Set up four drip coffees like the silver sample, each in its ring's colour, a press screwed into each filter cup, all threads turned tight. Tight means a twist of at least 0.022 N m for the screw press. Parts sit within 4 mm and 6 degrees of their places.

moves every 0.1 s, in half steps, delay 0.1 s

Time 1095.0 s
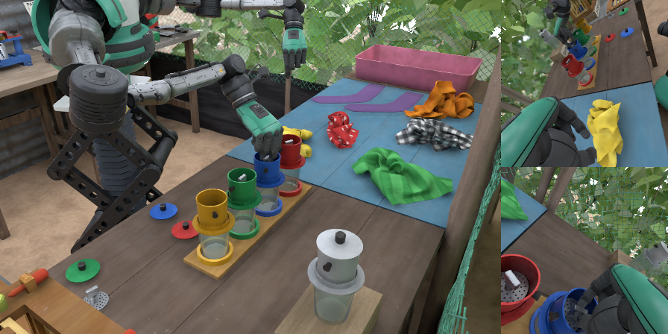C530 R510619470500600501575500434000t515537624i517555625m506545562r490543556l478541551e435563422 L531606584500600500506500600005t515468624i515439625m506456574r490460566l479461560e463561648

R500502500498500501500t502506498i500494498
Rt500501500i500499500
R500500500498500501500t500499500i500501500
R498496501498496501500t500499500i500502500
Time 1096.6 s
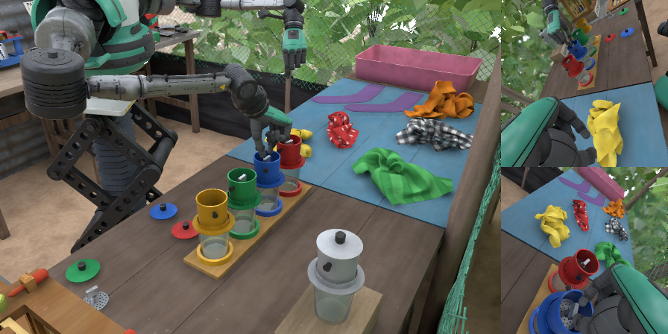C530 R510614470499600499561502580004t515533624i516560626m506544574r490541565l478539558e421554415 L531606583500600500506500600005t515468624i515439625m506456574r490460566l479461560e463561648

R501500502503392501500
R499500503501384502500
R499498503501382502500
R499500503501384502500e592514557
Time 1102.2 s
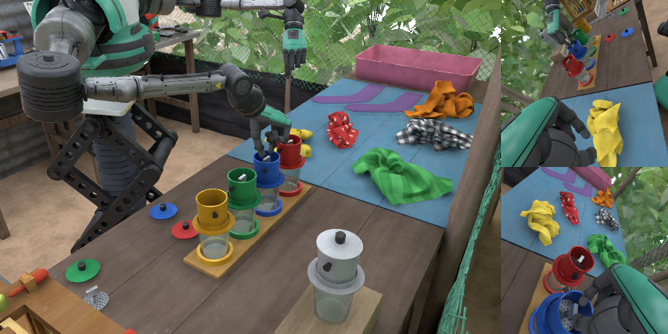C530 R510614470498600499571502570004t515533624i516561626m507544573r490541565l479539558e419555415 L531606584500600500506500600005t515468624i515439625m506456574r490460566l479461560e463561648

R501500502502400499500
R501500502500392500500
R499500503501386502500
R499498503501384502500e596522552
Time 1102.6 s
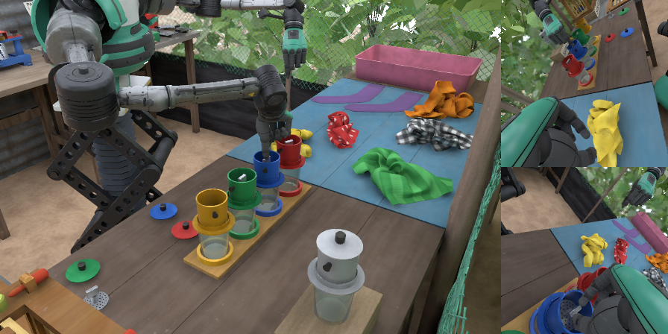C530 R510614470499600499503501600004t515533624i516561626m507544574r490540566l479539559e431561420 L531606583500600500506500600005t515468624i515439625m506456574r490460566l479461560e463561648

R498498501501388502500
R498500501499396503500
R498506501498416501500
R498514501498444501500
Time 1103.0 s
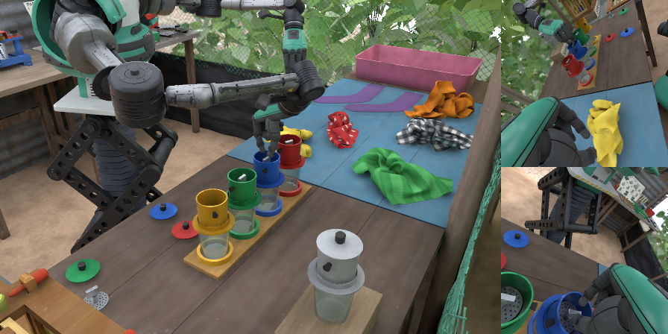C530 R510614471499600501431499572004t515533624i516561626m507544574r490540566l479539559e449565431 L531606584500600500506500600005t515468624i515439625m506456574r490460566l479461560e463561648

R497520499498470501500t500505500i501494500
R499520498
R499516498t500505500i501493500
Rt500502499i500497499
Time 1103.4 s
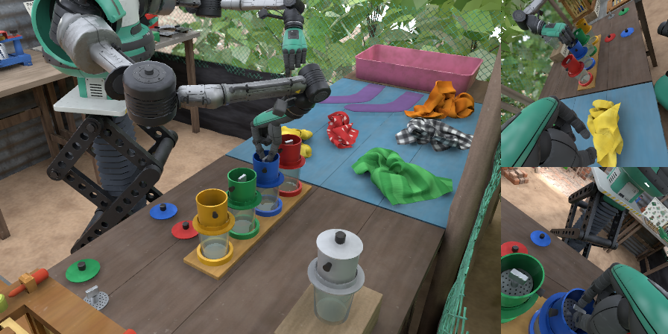C530 R509618471499600500418499558000t515536625i516557626m507544574r490540566l479539559e454566435 L531606584500600500506500600005t515468624i515439625m506456574r490460566l479461560e463561648

Rt501506498i501492497m500500499
Rt501511496i502488495m500500497r500500497l501500498
Rt501513496i502487495
R500500500500516500500m500500497r500500497l501500497
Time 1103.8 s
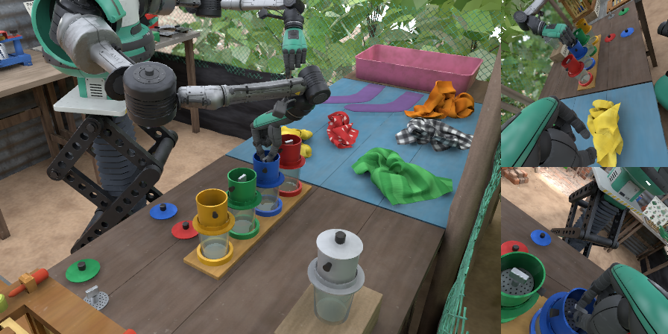C530 R510619471499600500418499558000t515537624i516555626m507544572r490540564l479539558e454567436 L531606584500600500506500600005t515468624i515439625m506456574r490460566l479461560e463561648

R500502500499548498500m500500497r500500497
R499502498499578498500m500500497l500500498
R499502498499596498500m500500497r500500497l500500498
R501504497499602498500
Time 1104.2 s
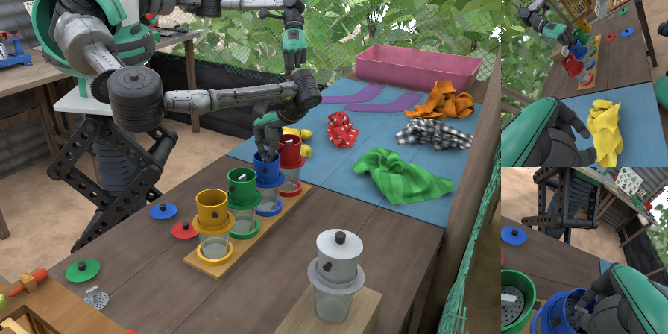C530 R510619471499600499448500586000t514537624i516555626m507544568r491540561l479539555e448567431 L531606584500600500506500600005t515468624i515439625m506456574r490460566l479461560e463561648

R501502497499602498500t503512496m500500497r500500497l500501498
R499502498499604498500
R499502498501604497500m500500497r499501498l500501498
R499502498501604497500
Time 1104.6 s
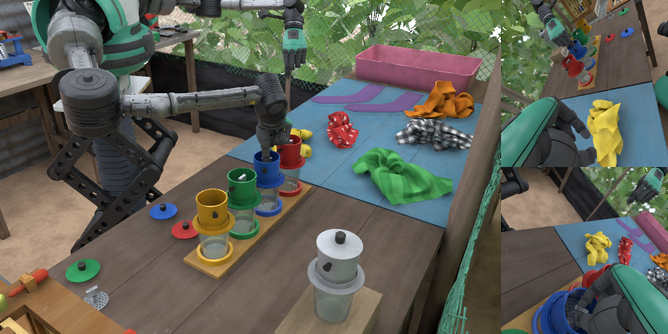C530 R510619471499600498522502598000t514537624i516555626m507544565r491540558l479540553e432565421 L531606584500600500506500600005t515468624i515439625m506456574r490460566l479461560e463561648

R499502498499602498500
R498504501499602498500m500501499r500501499l500501499
R499504503501602497500
R498504504501602497500
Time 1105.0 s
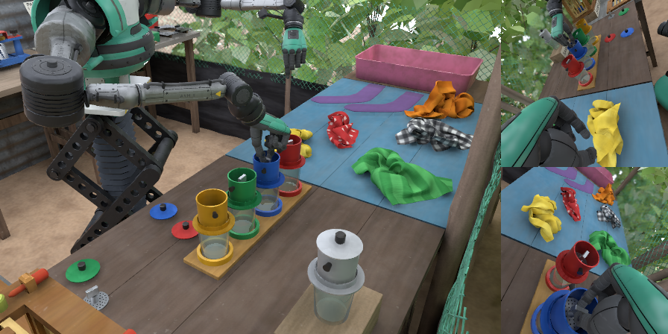C530 R509619470498600499583502556000t514537624i516555626m507545563r490541557l478541551e419557415 L531606584500600500506500600005t515468624i515439625m506456574r490460566l479461560e463561648

R499504503499602498500r500502499
R501504502499604498500
R503504501499604498500
R500504500497604499500
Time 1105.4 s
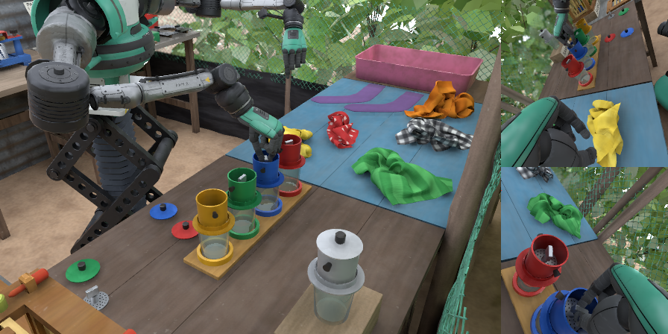C530 R510619471499600500599501484000t514537624i516555626m507545563r490543556l478541551e421560416 L531606584500600500506500600005t515468624i515439625m506456574r490460566l479461560e463561648

R500502500497598499500
R500502500497562499500
hold
R498502501498504501500
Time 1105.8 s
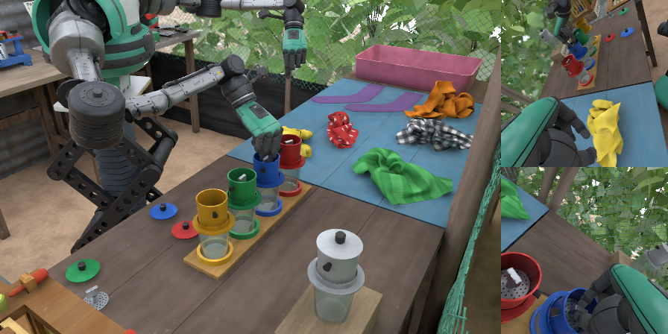C530 R510619471500600500575500434000t514537624i516555626m507545563r490543556l478541551e432572423 L531606584500600500506500600005t515468624i515439625m506456574r490460566l479461560e463561648

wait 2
R500502500t503510497i502491497
R500500500t501503499i501497499
R500498500t500499500i500501500
R500496500500496500500t500499500i499501500
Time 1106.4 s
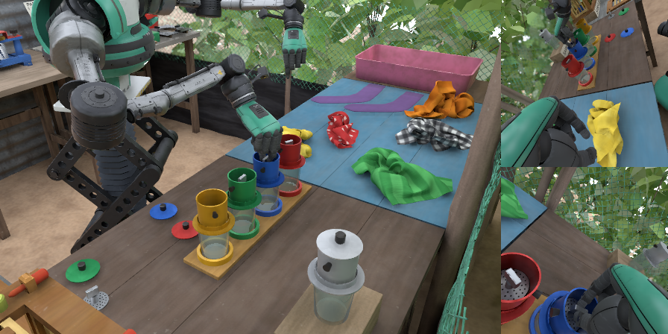C530 R510619471499600500575500434000t515537624i517555626m507545563r490543556l478541551e433572424 L531606584500600500506500600005t515468624i515439625m506456574r490460566l479461560e463561648

R500486500500474500500t500498500i499502500
R500476500500446500500t500498500i500502500
R500476500500416500500t500497500i500503500
R497484499501396502500t500499500m500500502r500499502l500499502
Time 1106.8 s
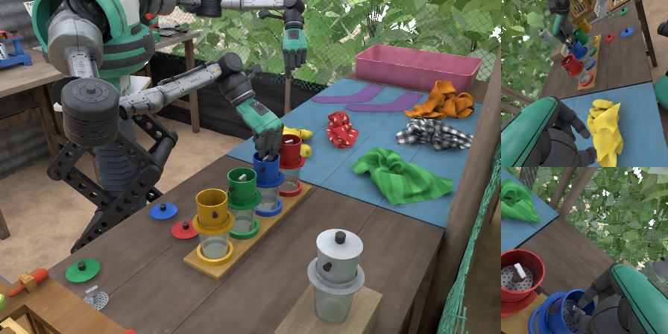C530 R510616471499600500586501450002t514534624i516558626m507545563r490543556l478541551e429568421 L531606584500600500506500600005t515468624i515439625m506456574r490460566l479461560e463561648

R499490498503396501500i499502500m500500504r500498506l501498505
R501494497502404499500t501500500m500499504r500499504l500499504
R502498499502410499500m499499508r500497504
R502498499503412501500r500498504l500500502
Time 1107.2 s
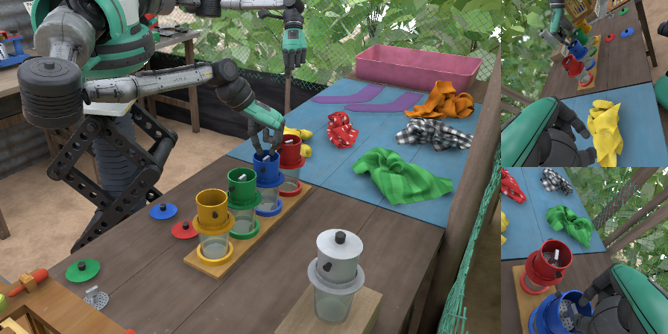C530 R509614471499600499598502521004t514533624i515560626m507545567r490541560l478540555e418557415 L531606583500600500506500600005t515468624i515439625m506456574r490460566l479461560e463561648

R502498499503414501500m500500505
R502500499503410501500m500500502e529514507
R500500500503404501500r500500502l500500502
R501498502503396501500m500500501
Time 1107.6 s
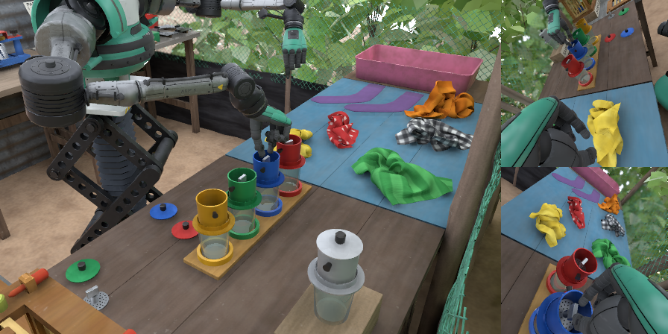C530 R509614471499600499565502576004t515533624i515560626m506544573r490539564l478540557e420558416 L531606583500600500506500600005t515468624i515439625m506456574r490460566l479461560e463561648

R499500503501388502500r500501501
R499500503501384502500r500501501l501499501
R498500501501382502500
R498500501500386500500
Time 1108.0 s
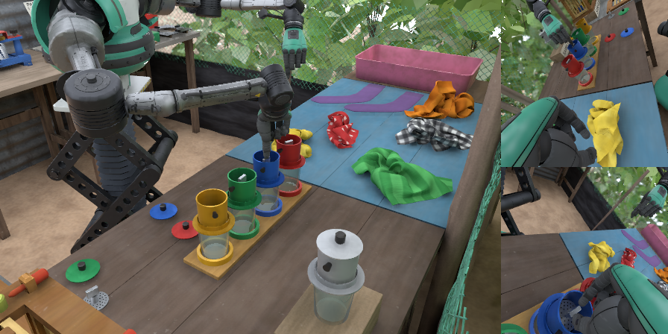C530 R510614471500600500490500600004t515533624i515560626m506544574r490540566l478539559e436566423 L531606583500600500506500600005t515468624i515439625m506456574r490460566l479461560e463561648

R498500501498396501500e577498552
R500504500498418501500e560484540
R500514500498446501500e538482525
R499520498498470501500t500505500i501493500e520488513
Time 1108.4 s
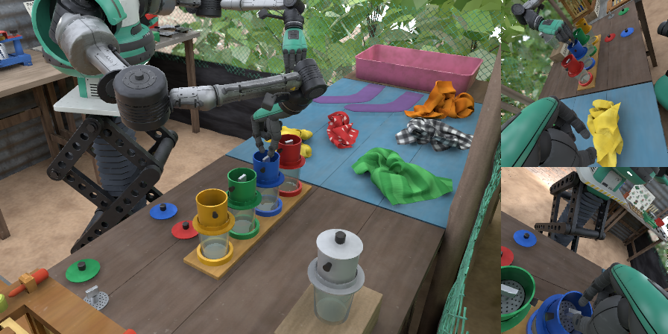C530 R510614471500600501425499566004t515533624i515560626m506544574r490540566l479539559e452567434 L531606584500600500506500600005t515468624i515439625m506456574r490460566l479461560e463561648

R498520497497486499500
R499514498497496499500t500505500i501492499
R500508500t500501500i501496499
Rt500506498i501492497m500500499r500500499
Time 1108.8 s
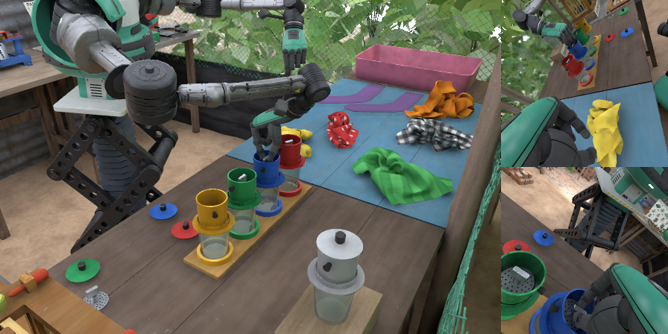C530 R510618471500600500416500555000t515536625i516556626m506544574r490540566l479539559e454566435 L531606583500600500506500600005t515468624i515439625m506456574r490460566l479461560e463561648

Rt501512496i502488496m500500497r500500497l500500498
Rt501514495i502487495l501500497
R499502498500504500500m500500497r500500497
R499504498500510500500m500500497r500500497l501501497
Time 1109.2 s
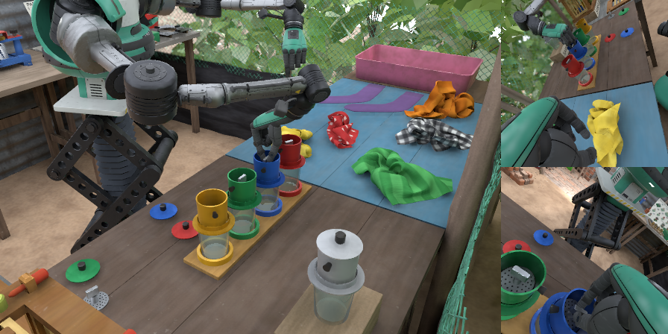C530 R510619471500600499417500555000t515537625i516554626m506544572r490540564l479539558e455566436 L531606584500600500506500600005t515468624i515439625m506456574r490460566l479461560e463561648

R500504500500532500500t502512496m500500497r500500497
R500504500500566500500
R500504500499592498500m500500497r500500497l500500498
R501506497499602498500
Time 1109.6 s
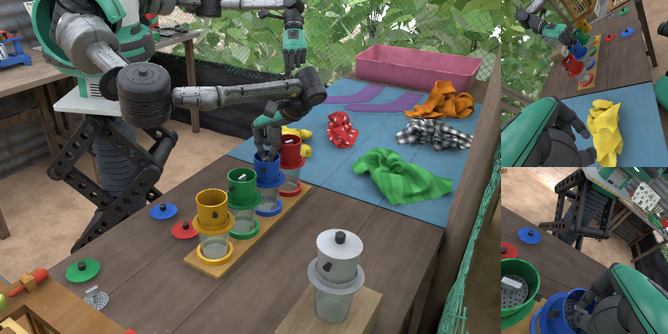C530 R510619471499600499433500574000t515536624i516554626m506544568r491540561l479540555e450567432 L531606584500600500506500600005t515468624i515439625m506456574r490460566l479461560e463561648

R501506497501604497500
R501504497501604497500m500500497r499501498l500501498
R501506497500604500500
R501506497500604500500
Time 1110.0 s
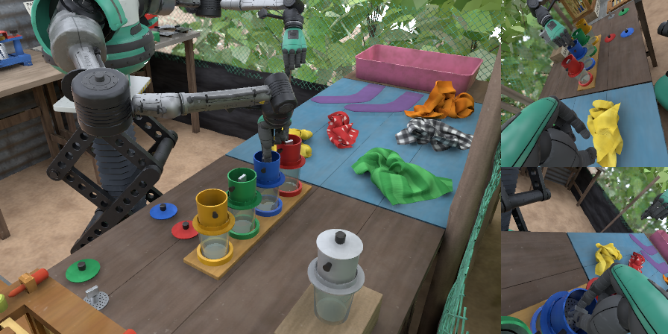C530 R510619471500600499502501600000t514537624i516554626m507544566r490540558l479540552e434565422 L531606584500600500506500600005t515468624i515439625m506456574r490460566l479461560e463561648

R501506497501604497500m500501498r500501499l500501499
R499506498501604497500
R497506499499602498500
R498506501499602498500t503513496r500502499
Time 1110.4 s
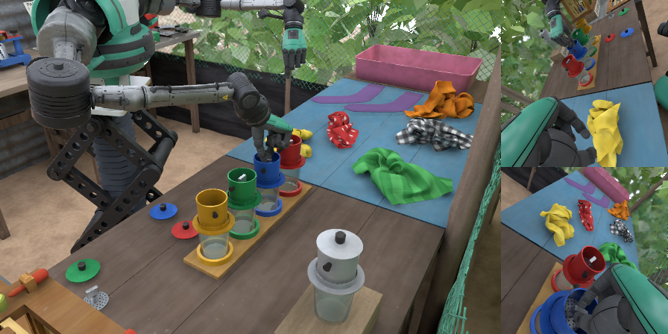C530 R510619471499600499571502570000t514536624i516554626m507545563r490541556l478541551e420558416 L531606584500600500506500600005t515468624i515439625m506456574r490460566l479461560e463561648

R499506503499602498500
R501506502501604497500
R502506499499604498500
R502508499499604498500
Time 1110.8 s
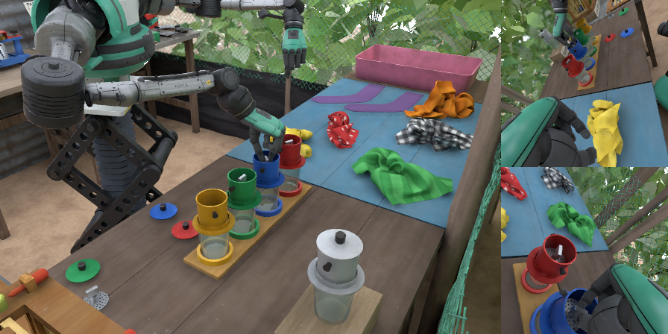C530 R510619471499600499600501503000t514536624i516554626m507545562r490543556l478541551e420559416 L531606584500600500506500600005t515468624i515439625m506456574r490460566l479461560e463561648

R500508500499604498500
R500506500497606499500
R500506500498606501500
R498508501498604501500
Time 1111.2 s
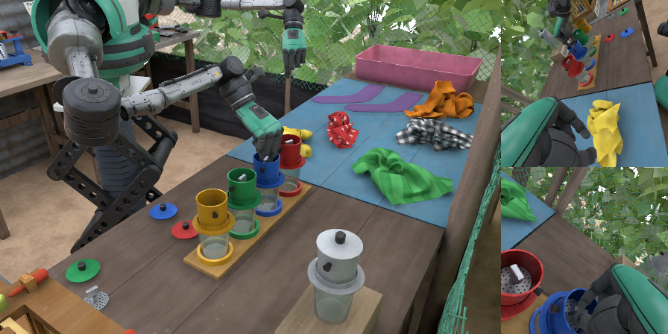C530 R510619470500600500574500433000t514536624i516554626m507545562r490543556l478541551e433572424 L531606584500600500506500600005t515468624i515439625m506456574r490460566l479461560e463561648

R498506501498576501500t506513496i502489496
R498506501497536502500
R499506498
hold
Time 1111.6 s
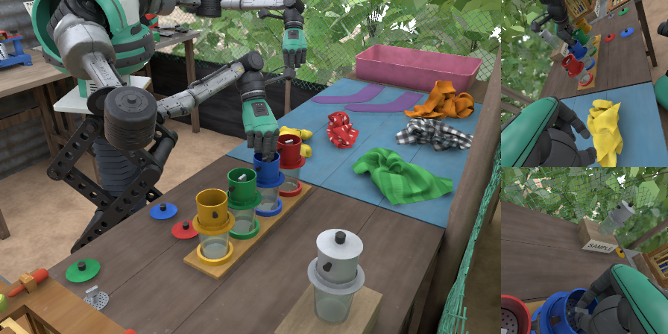C530 R510619471500600500530500404000t513536624i517554626m507545562r490543556l478541551e444577432 L531606584500600500506500600005t515468624i515439625m506456574r490460566l479461560e463561648

Re506480494
R500504500500478500500t506513495
R502502499502446499500
R499500498503444501500
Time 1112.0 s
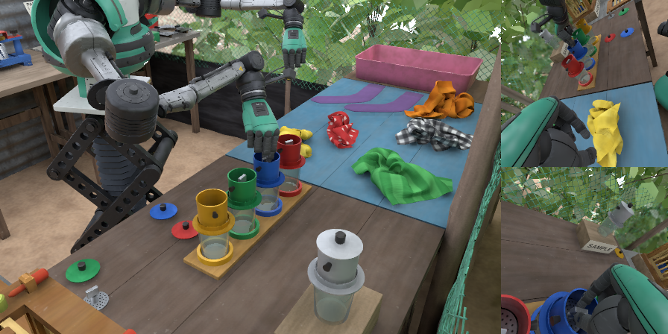C530 R510619471500600499535499406000t514536624i517554626m507545562r490543556l478541551e445573431 L531606584500600500506500600005t515468624i515439625m506456574r490460566l479461560e463561648

R496496498501470502500
R499494498
hold
hold
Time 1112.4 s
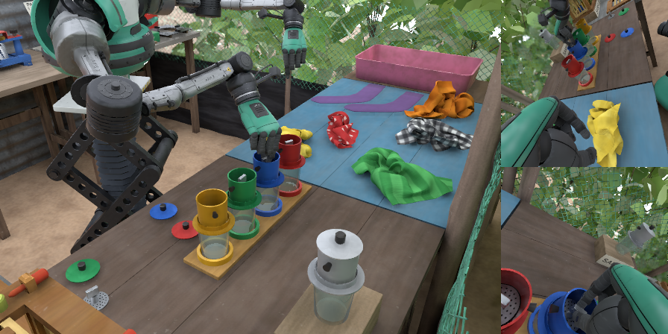C530 R510619470499600500557500418000t517536624i517554626m507545562r490543556l478541551e439570426 L531606583500600500506500600005t515468624i515439625m506456574r490460566l479461560e463561648

hold
hold
hold
Rt502513496i502490496
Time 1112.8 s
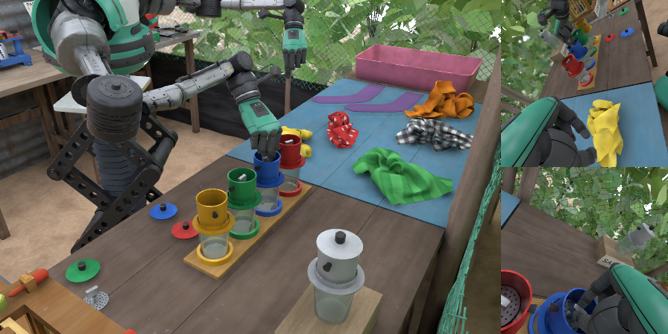C530 R510618470499600500557500418000t517536624i517554626m507545562r490543556l478541551e439570426 L531606583500600500506500600005t515468624i515439625m506456574r490460566l479461560e463561648

R500500500t501506498i501495498
R500502500t500499500i499500500
R500500500i499500500
R500494500t500498500i500501500
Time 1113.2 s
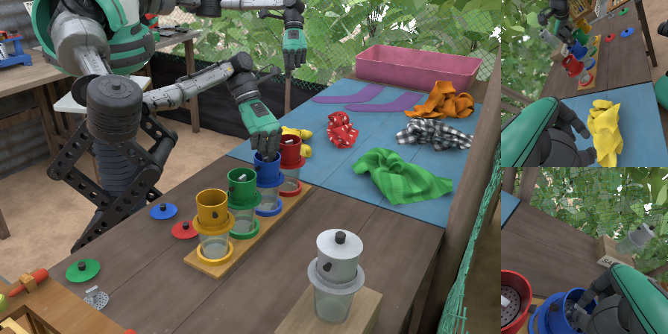C530 R510619470499600500557500418000t517536624i516555626m507545562r490543556l478541551e439570426 L531606584500600500506500600005t515468624i515439625m506456574r490460566l479461560e463561648

R500484500t500498500i500502500
R498476501t500497500i500503500
R498470501i500504500m500500501r500499501l500500501
R500468500t499499500i499504499m500499505r500498504l500499503
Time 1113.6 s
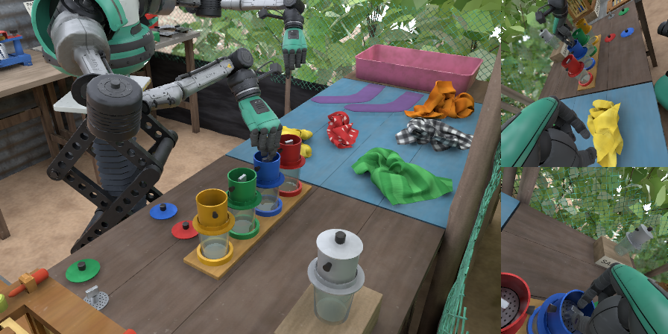C530 R510616470499600500557500418003t517533624i516557626m507545562r490543556l478541551e440569426 L531606584500600500506500600005t515468624i515439625m506456574r490460566l479461560e463561648

R500478500t499501500m500499504l501497504
Rm500499507r500499506l501498505
R500498500t499500500m500500504r500499505
Rt499500500m500501504r500499504l500499503
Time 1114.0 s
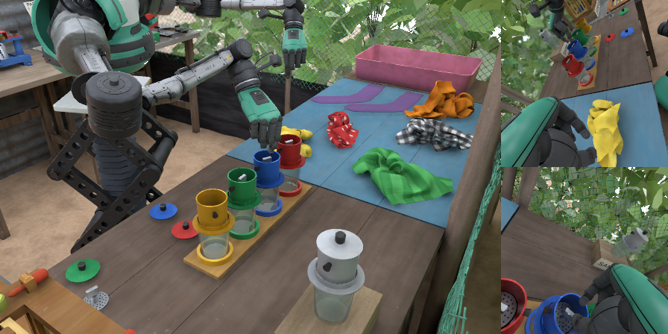C530 R510611470499600500557500418005t516532624i515561625m507544568r490541560l479539555e440568426 L531606584500600500506500600005t515468624i515439625m506456574r490460566l479461560e463561648

R500498500502496499500m500500502r500500502l500500502
R499496498502478499500m499500502r500500502
R497494499500458500500m499500502l500500501e466472474
R497490499500438500500m500500502l500500501
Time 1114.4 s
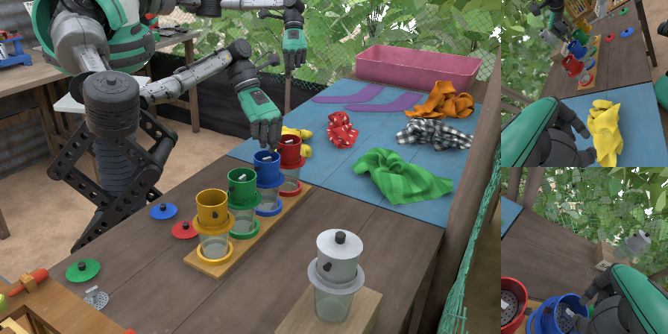C530 R510611470500600500562501422005t515532624i515562625m506544572r490540565l479539558e438567424 L531606584500600500506500600005t515468624i515439625m506456574r490460566l479461560e463561648

R496488501500424500500
R494488499502416499500m500500501
R494488499502414499500
R494486499502416499500
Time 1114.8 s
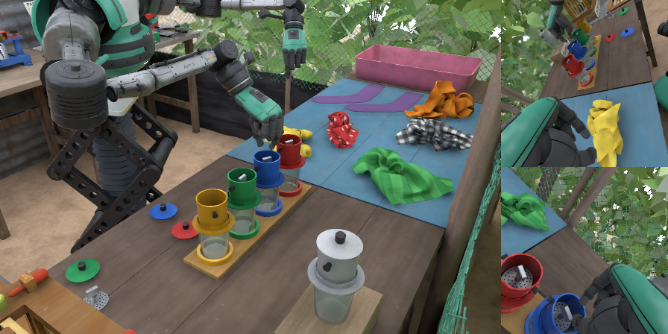C530 R509609470499600500593500464005t515532624i515562625m506544574r490540566l478539559e426558417 L531606584500600500506500600005t515468624i515439625m506456574r490460566l479461560e463561648

R496486501502416499500
R497486499502416499500
R498486497502416499500
R498486497502416499500
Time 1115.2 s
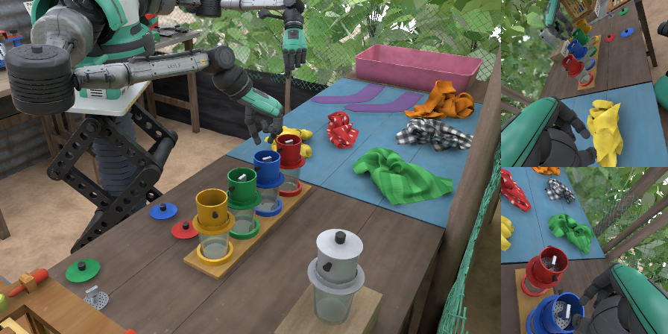C530 R508607470500600499597501526005t515532624i515562625m506544574r490540566l478539559e416551414 L531606584500600500506500600005t515468624i515439625m506456574r490460566l479461560e463561648

R497488499502418499500
R498488501502428499500
R498490501502444499500
R498496501500468500500
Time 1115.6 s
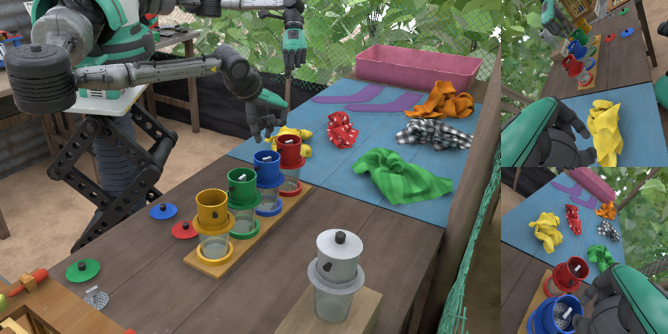C530 R507604470501600500566500575005t515532624i515562625m506544574r490540566l478539559e417552414 L531606583500600500506500600005t515468624i515439625m506456574r490460566l479461560e463561648

hold
R500498500500498500500
hold
hold
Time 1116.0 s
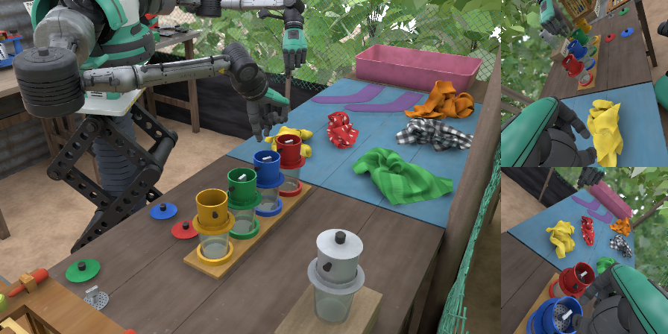C530 R507603470501600500555499584005t515532624i515562625m506544574r490540566l478539559e419553415 L531606584500600500506500600005t515468624i515439625m506456574r490460566l479461560e463561648

hold
B498496500
B494490500
B490483499
B486477499
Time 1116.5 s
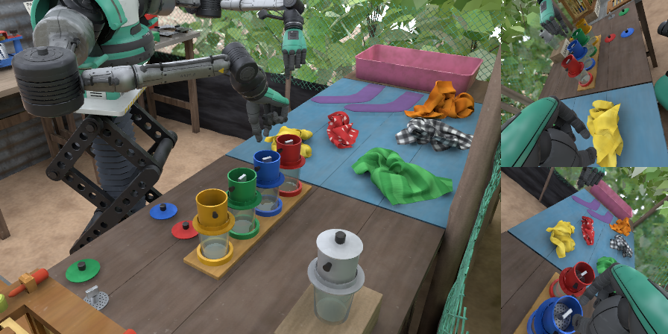C530 R507603469501600500555500584005t515532624i515562625m506544574r490540566l478539559e418553413 L530606583499600500506500600005t515468624i515439625m506456574r490460566l479461560e462561646

B483471499
B480466499
B478462498
B476459498
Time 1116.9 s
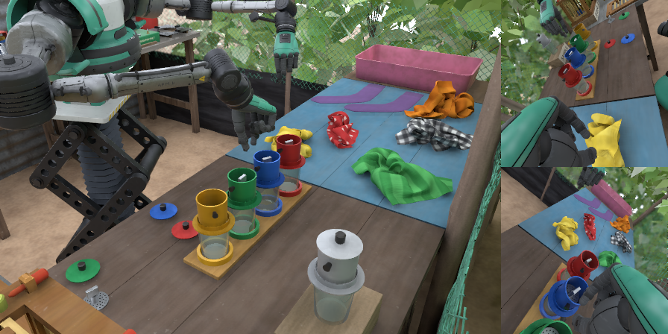C530 R498603457501600500555499583005t515532624i515562625m506544574r490540566l478539559e410553402 L522606570500600500507500600005t515468624i515439625m506456574r490460566l479461560e455561634

B475458498
B475458499
B476459499
B477461498
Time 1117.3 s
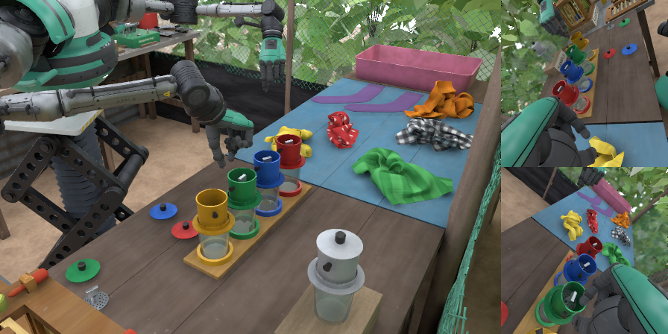C530 R486603438501600500556499583005t515532624i515562625m506544574r490540566l478539559e397553384 L510606552500600500507500600005t515468624i515439625m506456574r490460566l479461560e444561617

B479464498
B482469499
B485474499
B489480499
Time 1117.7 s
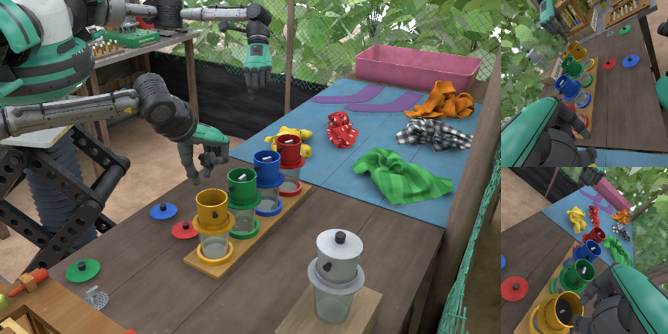C530 R475603423501600501556499583005t515532624i515562625m506544574r490540566l478539559e387553369 L500605536500600500507500600005t515468624i515439625m506456574r490460566l479461560e434561601

B493487499
R502500503 B496494500
hold
hold
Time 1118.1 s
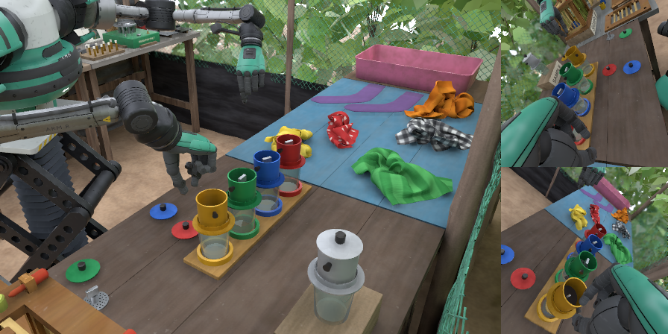C530 R471603416501600501556499583005t515532624i515562625m506544574r490540566l478539559e382553363 L496606530500600500508500600005t515468624i515439625m506456574r490460566l479461560e430561595

hold
hold
hold
R480514492500486500500t500498500i500502500
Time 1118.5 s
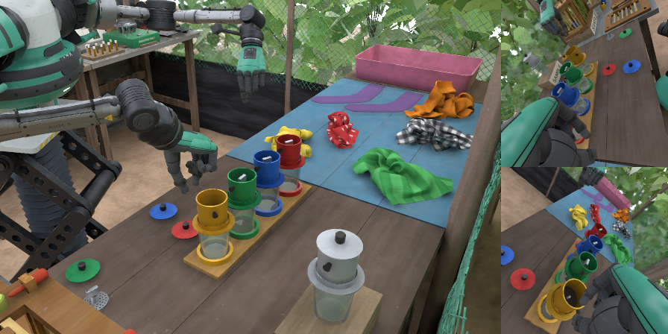C530 R472603417501600500556499583005t515532624i515562625m506544574r490540566l478539559e382553363 L497606531500600500508500600005t515468624i515439625m506456574r490460566l479461560e430561595

R461530485500468500500
R443546475500454500500
R433554470498446501500
R428558466498442501500
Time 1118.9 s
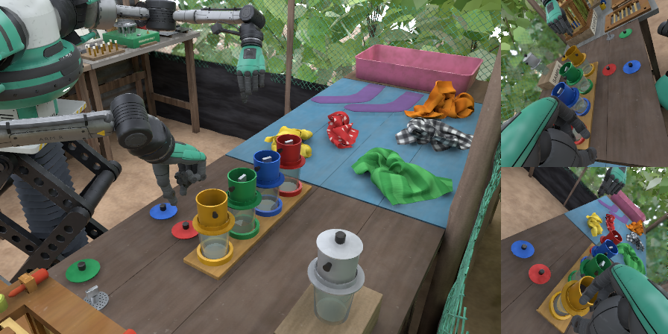C530 R464609414501600500538499593008t515531624i516563625m506544574r490540566l478539559e379552363 L496606530500600500508500600005t515468624i515439625m506456574r490460566l479461560e430561595

R426560467500440500500
R426560467501440502500
R427558469498440501500
R427558469498440501500
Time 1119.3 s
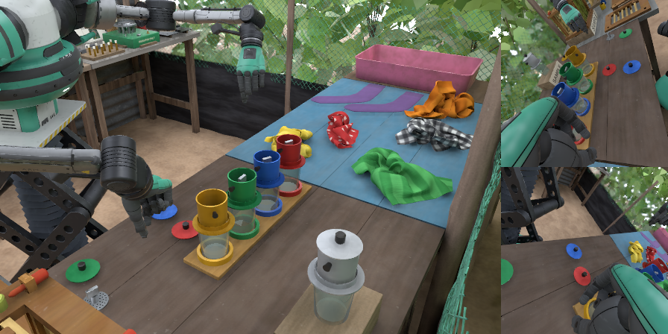C530 R449622407501600501495499600008t515530624i516563625m506544574r490540566l478539559e375551362 L496606530500600500508500600005t515468624i515439625m506456574r490460566l479461560e430561595

R426558467498440501500
R426558467498440501500
R430556470499440503500
R440548475499448503500
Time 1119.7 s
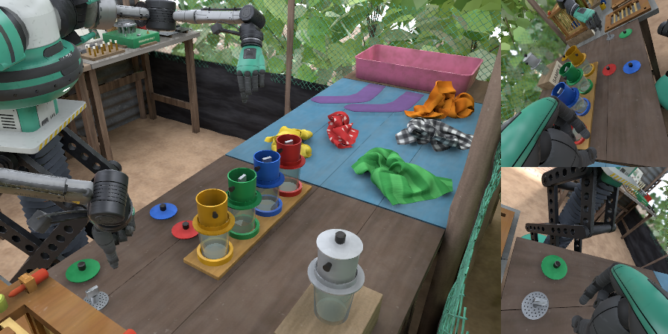C530 R433635400501600500453500588008t515530624i516563625m506544574r490540566l478539559e374552362 L496606530500600500508500600005t515468624i515439625m506456574r490460566l479461560e430561595

R454536480498462501500
R473520489500478500500
hold
hold
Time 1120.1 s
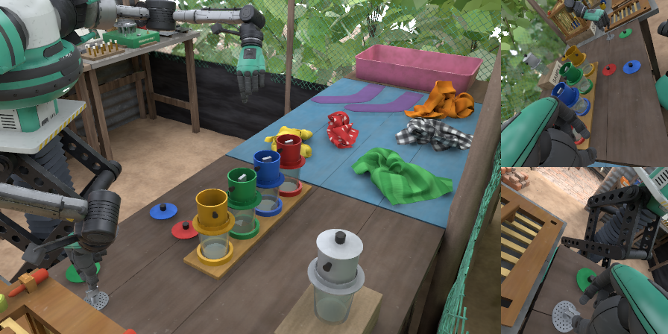C530 R423643395500600500429500571008t515530624i516563625m506544574r490540566l478539559e374553362 L496606530500600500508500600005t515468624i515439625m506456574r490460566l479461560e430561595

hold
hold
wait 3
R502510506498496501500
R499520510498492501500
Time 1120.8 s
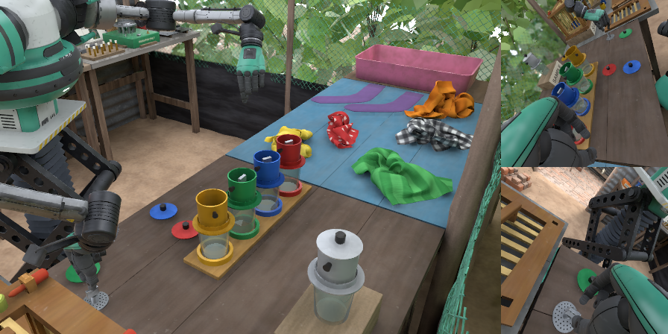C530 R423643395500600500429500570008t515530624i516563625m506544574r490540566l478539559e374553362 L496606530500600500508500600005t515468624i515439625m506456574r490460566l479461560e430561595

R500526507
R499524503t500503500i500499500
R499518498t500505500i500497500
R499512498t500505500
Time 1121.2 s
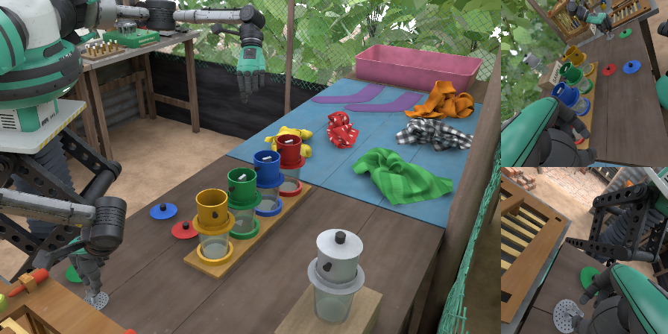C530 R423648397499600500427500568007t515531624i516563625m506544574r490540566l478539559e376557363 L496606530500600500508500600005t515468624i515439625m506456574r490460566l479461560e430561595

Rt500504500i500496500
Rt500504500i500496500
Rt500504500i500496500
Rt500504500i501496500
